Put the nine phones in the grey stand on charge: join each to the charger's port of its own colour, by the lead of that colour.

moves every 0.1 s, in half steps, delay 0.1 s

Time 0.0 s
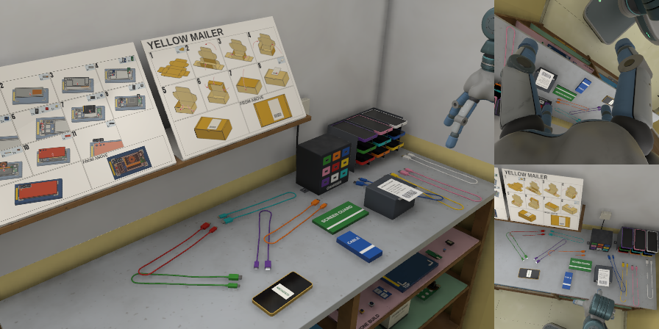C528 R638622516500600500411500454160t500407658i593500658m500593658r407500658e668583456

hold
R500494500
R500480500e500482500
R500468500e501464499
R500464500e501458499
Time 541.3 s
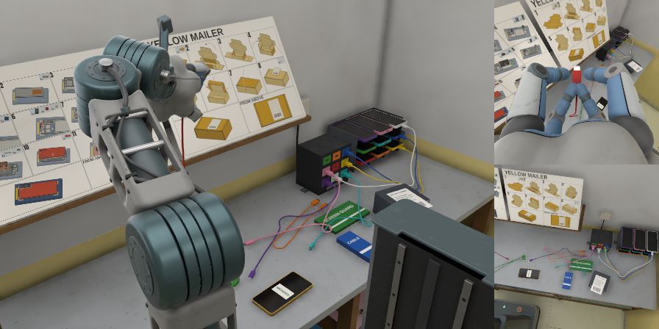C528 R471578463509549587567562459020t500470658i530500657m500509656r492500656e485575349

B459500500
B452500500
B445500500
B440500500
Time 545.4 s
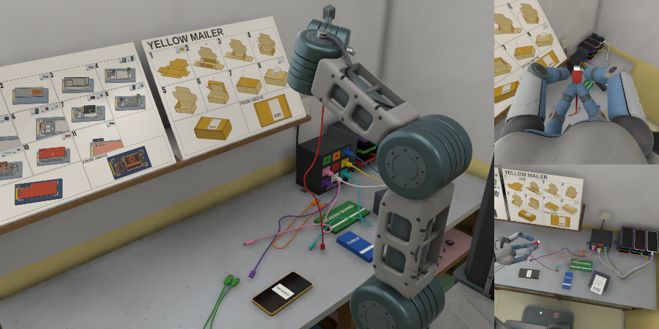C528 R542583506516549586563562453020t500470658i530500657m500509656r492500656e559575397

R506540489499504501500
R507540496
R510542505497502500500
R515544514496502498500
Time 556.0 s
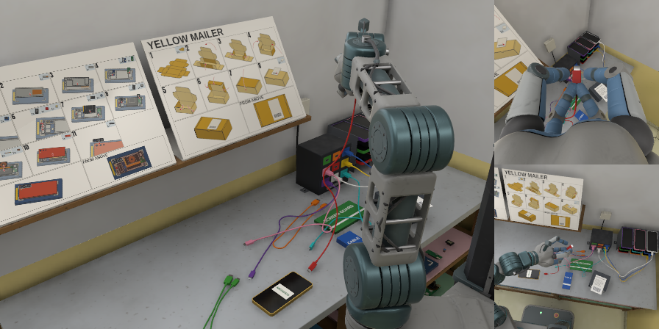C528 R567597536516553584562560450020t500470658i530500657m500509656r492500656e558575410

R519554534496490501500
R517550531496490501500
R514540525497492500500
R510528518497494500500
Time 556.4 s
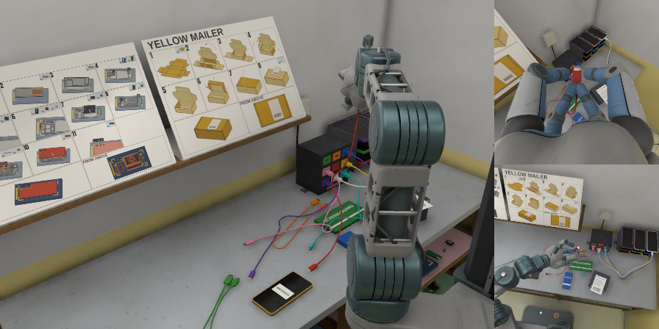C528 R571608543510555583565559453020t500470658i530500657m500509656r492500656e558575416

R504516510
R503506503500498500500
hold
hold
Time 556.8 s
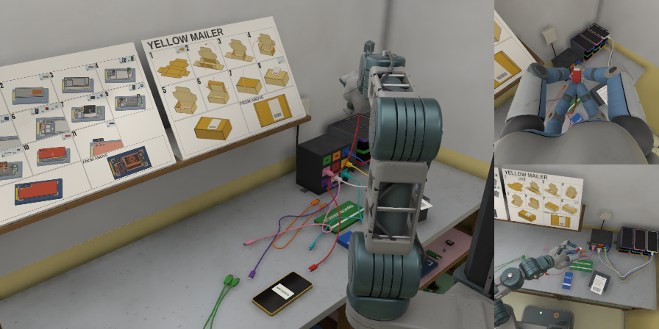C528 R571611545508556583567559454020t500470658i530500657m500509656r492500656e559575419

R500500500
hold
hold
hold
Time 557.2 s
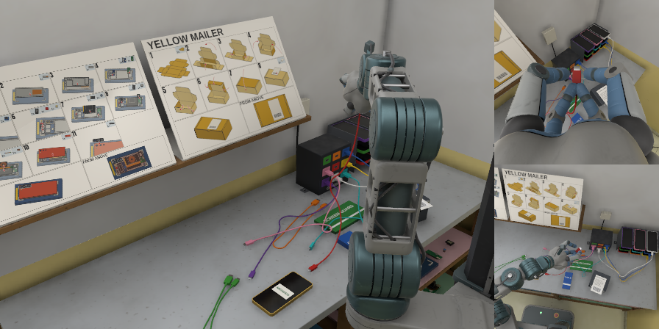C528 R571611545508556583567559454020t500470658i530500657m500509656r492500656e559575419

hold
hold
hold
R501502501
R508518512499494501500
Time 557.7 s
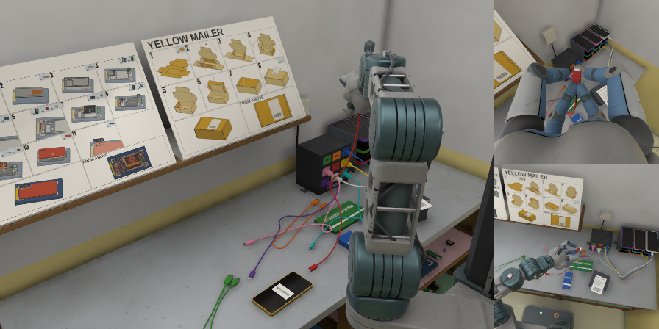C528 R571611545508556583567559454020t500470658i530500657m500509656r492500656e559575419

R514538525496488501500
R522558540493482501500
R524572545492476499500
R528580550492474499500
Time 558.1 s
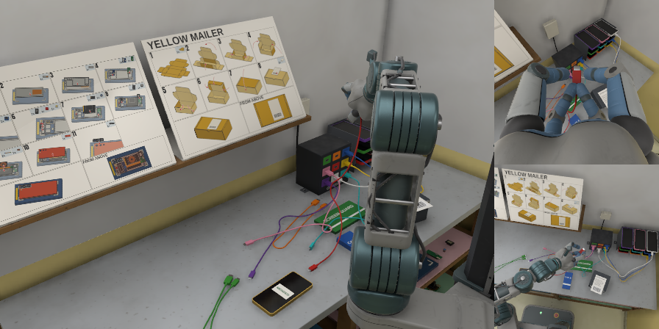C528 R574621551500559581571557458020t500470658i530500657m500509656r492500656e560575426

R529582551492474499500
R528582553492472499500
R524582551492472499500
R522582550492472499500e557532594
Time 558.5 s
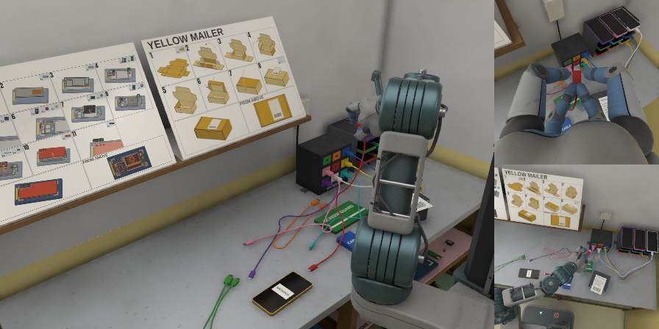C528 R580638561485565575578554469020t500470658i530500657m500509656r492500656e569577444

R521580548493472498500
R520580547493470498500
R520580547493470498500
R518580548496472498500
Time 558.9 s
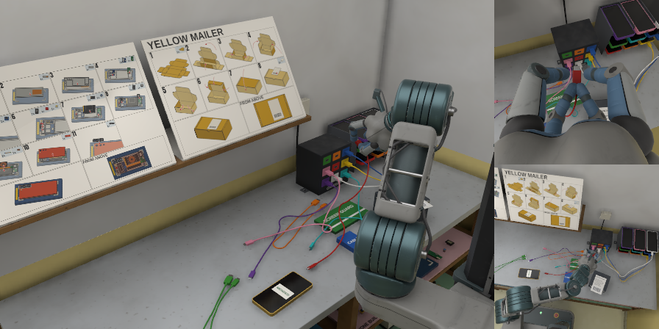C528 R584656571471569566584551483020t500470658i530500657m500509656r492500656e581584464

R514578546497474497500
R507574547499476499500
R501570550501480501500
R496564549504484504500
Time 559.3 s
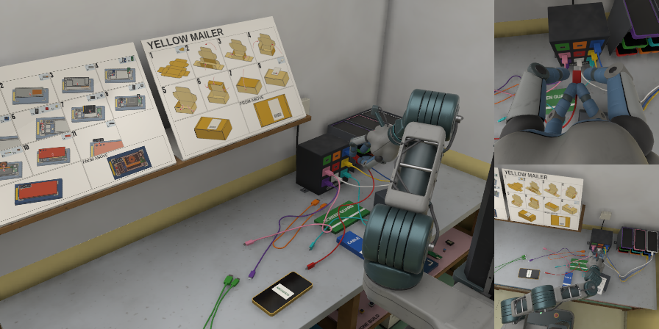C528 R586672581460571558587550498020t500470658i530500657m500509656r492500656e594595482

R491560548505486503500
R486552542505490503500
R482544534
R485528522
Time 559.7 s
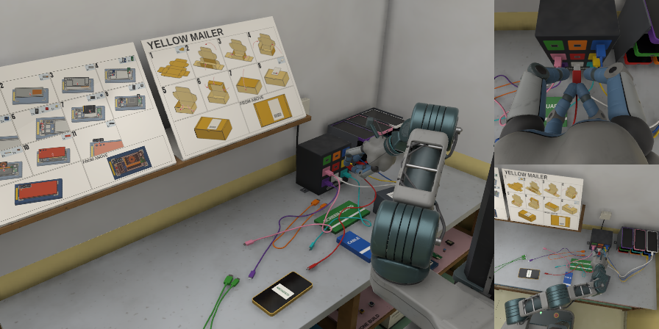C528 R584685591453569556585552507020t500470658i530500657m500509656r492500656e601608495

R489516512
hold
hold
R500500500
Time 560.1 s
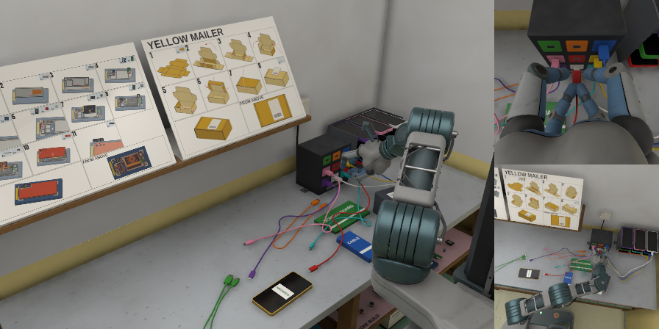C528 R582688593453568556585552507020t500470658i530500657m500509656r492500656e600611498

hold
hold
R500498500
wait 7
Rt500510500i490500500
hold
hold
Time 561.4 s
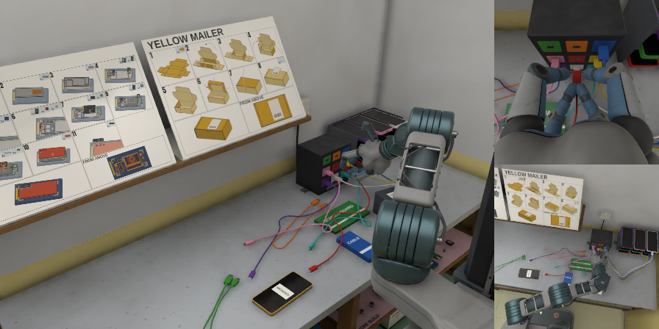C528 R582688593453568556585552507018t500472658i529500657m500509656r492500656e600611498

hold
hold
hold
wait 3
R496500504492500494500
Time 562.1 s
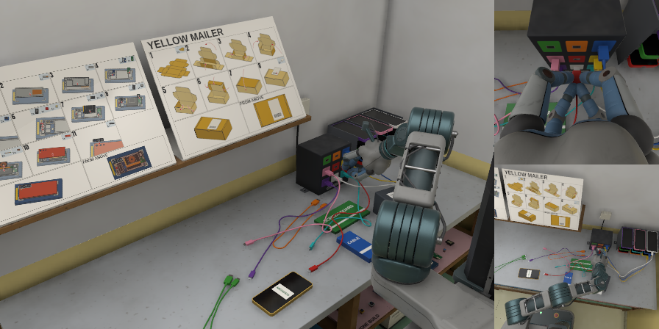C528 R582688593453568556585552507010t500480658i520500657m500509656r492500656e600611498

R491502511485500486500
R486502515481500482500
R488502513480500483500
R488500513488500489500
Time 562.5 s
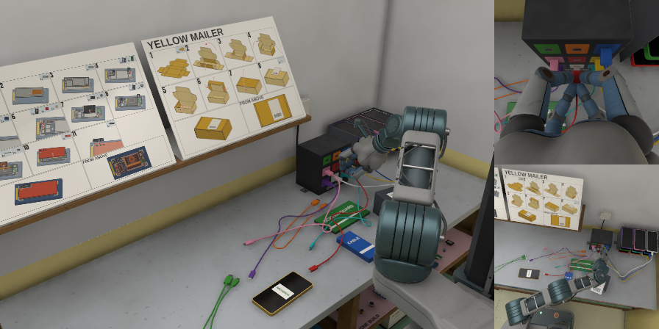C528 R580689595460578548590544502010t500480658i520500657m500509656r492500656e597611500

R489500515
R491500511
R495500507
R496500504
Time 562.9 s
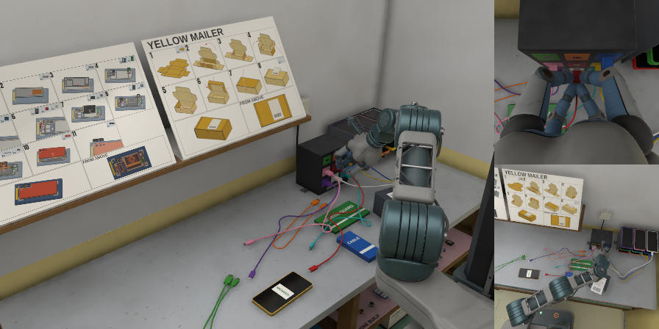C528 R578689598463581545591541501010t500480658i520500657m500509656r492500656e595613503

R496500504
hold
hold
hold
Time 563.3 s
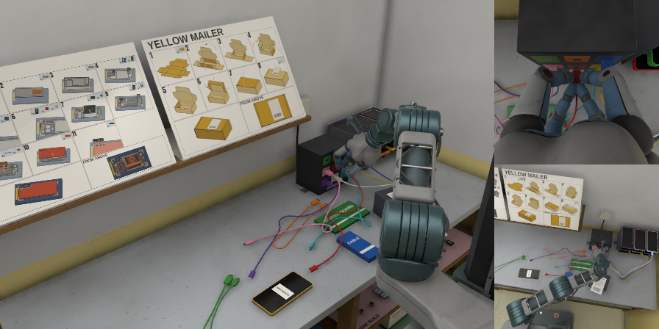C528 R578689598463581545591541501010t500480658i520500657m500509656r492500656e595614503

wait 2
R499500501
R497500503
R496500504
hold
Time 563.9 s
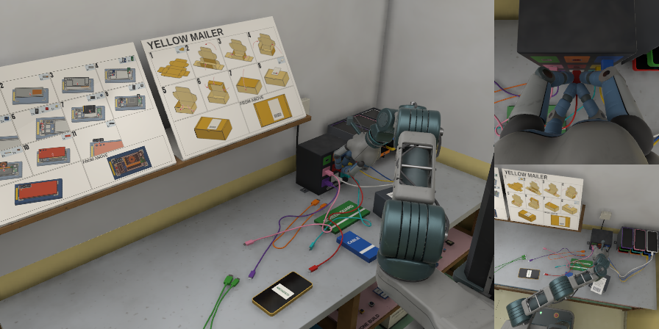C528 R578689599463581545591541501010t500480658i520500657m500509656r492500656e595614503

hold
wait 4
R497500503504500504500
R496500504509500508500
R496502504512500511500
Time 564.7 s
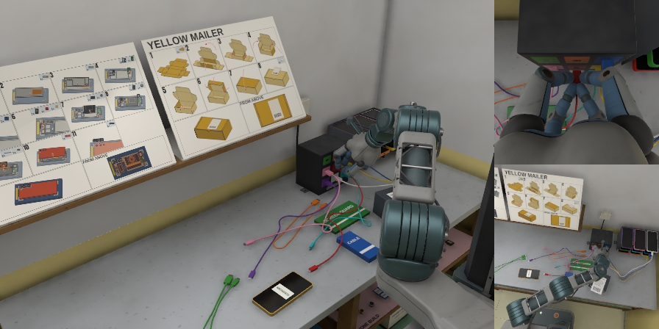C528 R578689599462580546591542501010t500480658i520500657m500509656r492500656e595614503

R496500504512498511500
R496502504514498509500
R496502504514500509500
R491502505509500508500
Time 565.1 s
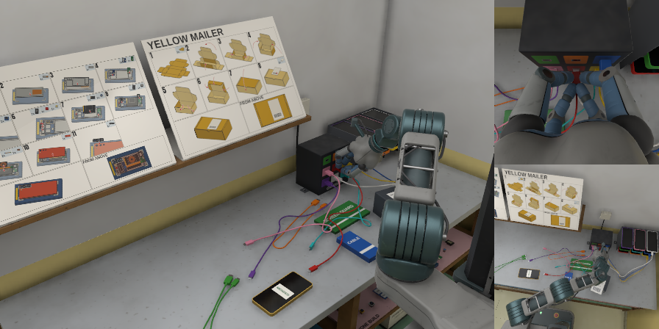C528 R578689599457574552588548505010t500480658i520500657m500509656r489500657e597614502

R488500508
R488500511
hold
R488500508
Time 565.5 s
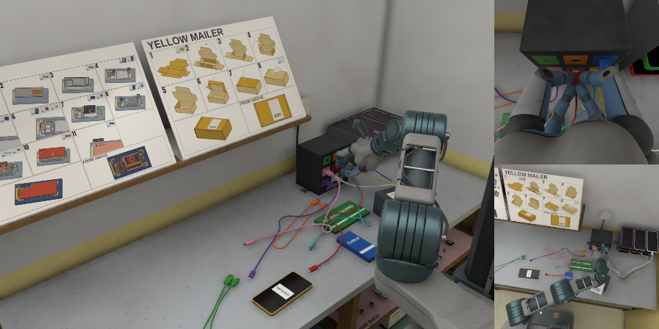C528 R578689599455570555586550507011t500480658i520500657m500510657r488500658e598615502

R499502501500500500500
hold
hold
hold
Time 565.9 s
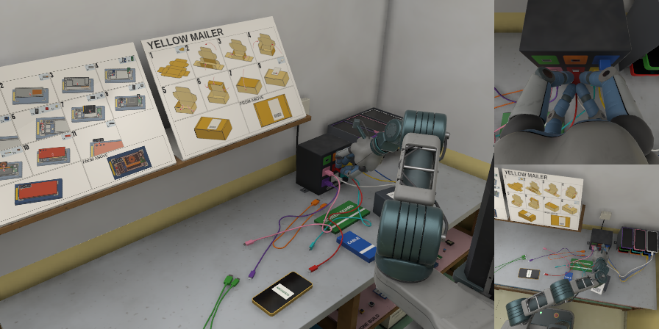C528 R578689599455571554586550506011t500480658i520500657m500510656r488500658e598615502

hold
hold
hold
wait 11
R499500501
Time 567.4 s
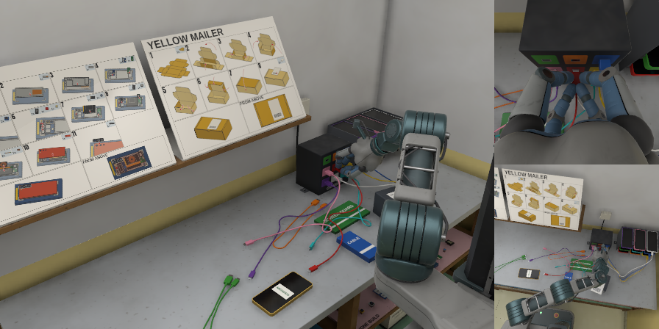C528 R578689599455571555586550506011t500480658i520500657m500510656r488500658e598615502

R500500500
R501502499
hold
hold
